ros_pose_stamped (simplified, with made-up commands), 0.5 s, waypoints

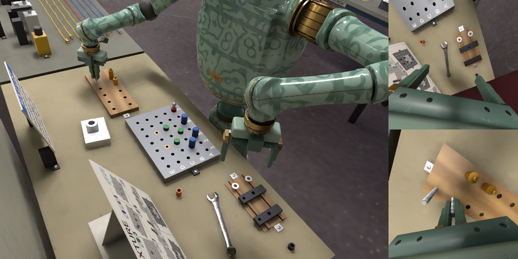R 384 -466 916, 0 -1 -100, -57 82 -1, 8. L 386 332 1106, -1 1 -100, -65 76 1, 110. Base. Camera 871 563 1681, -54 -47 -69, -72 68 10
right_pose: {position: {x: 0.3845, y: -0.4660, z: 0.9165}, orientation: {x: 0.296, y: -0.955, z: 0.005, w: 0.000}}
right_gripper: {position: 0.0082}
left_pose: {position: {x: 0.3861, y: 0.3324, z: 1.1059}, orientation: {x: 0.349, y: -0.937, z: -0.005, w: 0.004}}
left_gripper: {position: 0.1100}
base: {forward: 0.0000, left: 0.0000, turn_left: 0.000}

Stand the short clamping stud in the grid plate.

right_pose: {position: {x: 0.3845, y: -0.4121, z: 0.9590}, orientation: {x: 0.420, y: -0.908, z: 0.005, w: -0.001}}
right_gripper: {position: 0.0000}
left_pose: {position: {x: 0.3860, y: 0.3326, z: 1.1062}, orientation: {x: 0.349, y: -0.937, z: -0.005, w: 0.004}}
